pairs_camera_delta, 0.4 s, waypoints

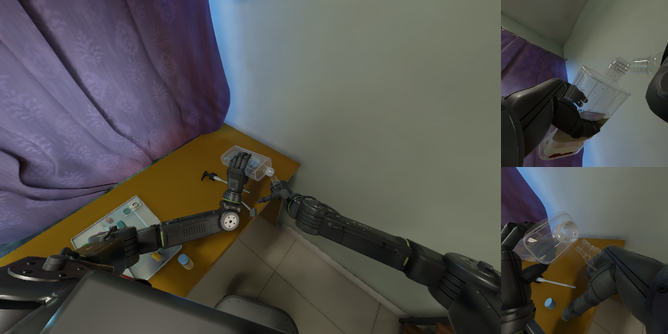R 52 80 620, -78 13 61, 42 -62 67, 29, tips 13 -12 103, 17 31 56, 5 30 55, -9 27 50, -20 33 46. L -4 -16 621, 42 -66 63, 12 72 68, 43, tips 14 -13 105, 17 -69 105, 3 -68 105, -11 -67 102, -22 -68 92. Base. Head 14 49. Camera 1397, 0 -66 -75

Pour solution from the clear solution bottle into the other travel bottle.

R: position x=+0 y=+0 z=+0 grip=+5 thumb thumb_x=+0 thumb_y=+0 thumb_z=+0 index index_x=+0 index_y=+4 index_z=-5 middle middle_x=+0 middle_y=+6 middle_z=-4 ring ring_x=-1 ring_y=+4 ring_z=-7 little little_x=+4 little_y=+1 little_z=+0 | L: position x=+0 y=-1 z=-1 rotation rx=+3.0 ry=-2.7 rz=+2.7 grip=-15 thumb thumb_x=+0 thumb_y=-27 thumb_z=-7 index index_x=+0 index_y=+13 index_z=-1 middle middle_x=+1 middle_y=+9 middle_z=-2 ring ring_x=+0 ring_y=+3 ring_z=+0 little little_x=+0 little_y=+0 little_z=+0 | base forward=+0 left=+0 turn_left=+0.0 | head pan=-0.2 tilt=+0.0
